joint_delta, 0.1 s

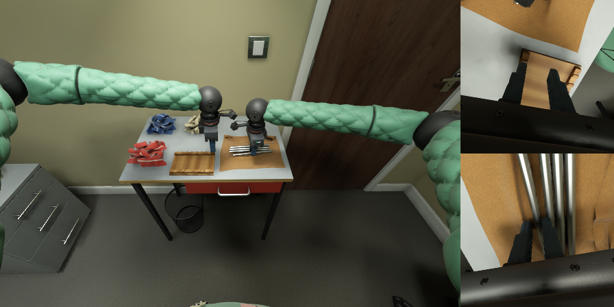R joints 77 38 -92 107 76 -83 -29, 725 -99 824, 1 0 -100, 99 15 1, 16. L joints 94 35 -108 111 87 -75 -10, 699 70 882, 0 0 -100, -100 -7 0, 30. Torso joints 658. Base. Head 0 46. Camera 145 0 1418, 69 0 -72, 0 -100 0

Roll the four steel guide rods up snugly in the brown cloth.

R499501500504499500502500
